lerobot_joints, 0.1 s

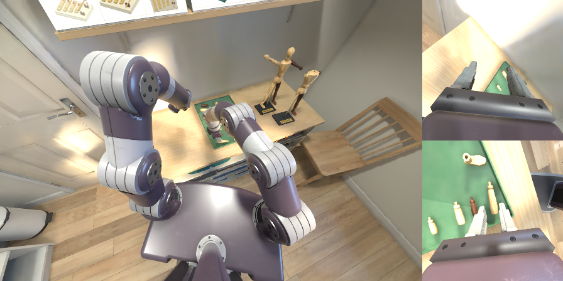R joints -34 53 24 63 -18 46 -57, 481 34 58, 6 -23 -97, -97 -25 0, 30. L joints -3 10 15 119 87 -25 154, 504 260 293, 58 39 -71, 79 -49 37, 68. Torso joints 760. Base. Camera 10 12 800, 51 8 -86, 15 -99 0
{"right_j1.pos": -34.0, "right_j2.pos": 52.8, "right_j3.pos": 24.2, "right_j4.pos": 63.0, "right_j5.pos": -18.5, "right_j6.pos": 46.1, "right_j7.pos": -56.9, "right_grip.pos": 31, "left_j1.pos": -3.2, "left_j2.pos": 9.5, "left_j3.pos": 15.1, "left_j4.pos": 118.7, "left_j5.pos": 86.8, "left_j6.pos": -25.3, "left_j7.pos": 154.2, "left_grip.pos": 72, "t1.pos": 759.6, "forward.pos": 0.0, "left.pos": 0.0, "turn_left.pos": 0.0}

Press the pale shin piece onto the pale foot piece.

{"right_j1.pos": -33.3, "right_j2.pos": 54.1, "right_j3.pos": 24.9, "right_j4.pos": 62.7, "right_j5.pos": -19.2, "right_j6.pos": 44.4, "right_j7.pos": -57.1, "right_grip.pos": 31, "left_j1.pos": -3.2, "left_j2.pos": 9.6, "left_j3.pos": 15.1, "left_j4.pos": 118.7, "left_j5.pos": 86.8, "left_j6.pos": -25.3, "left_j7.pos": 154.2, "left_grip.pos": 72, "t1.pos": 759.6, "forward.pos": 0.0, "left.pos": 0.0, "turn_left.pos": 0.0}
